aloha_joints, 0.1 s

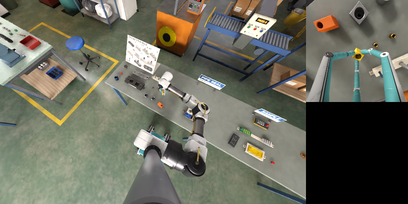R joints 71 3 -84 88 70 -94 56, 530 153 54, 1 0 -100, 89 46 1, 22, tips 0 -13 198, 17 10 199, -17 9 199. Torso joints 426. Base. Camera 34 24 1065, 32 17 -93, 46 -89 0
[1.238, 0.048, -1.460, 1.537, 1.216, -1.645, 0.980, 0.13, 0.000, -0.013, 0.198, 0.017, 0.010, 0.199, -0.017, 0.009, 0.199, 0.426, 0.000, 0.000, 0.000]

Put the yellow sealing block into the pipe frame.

[1.268, 0.131, -1.399, 1.667, 1.263, -1.721, 1.053, 0.04, 0.000, 0.001, 0.193, -0.005, -0.002, 0.191, 0.005, -0.002, 0.191, 0.426, 0.000, 0.000, 0.000]
